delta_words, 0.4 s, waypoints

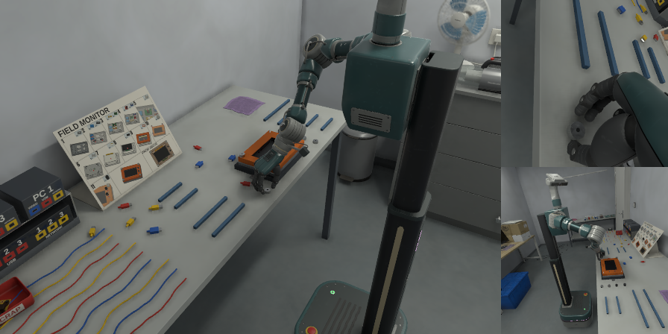R 45 894 1173, -1 100 0, -87 -1 -49, 32, tips 15 23 124, 24 70 126, 6 71 125, -10 40 66, -22 39 60. Base. Camera 1715, -1 57 82, 100 2 0

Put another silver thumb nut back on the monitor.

R right 1 down 6 tipaway 0t500500500m500500500l500500499 B500500500
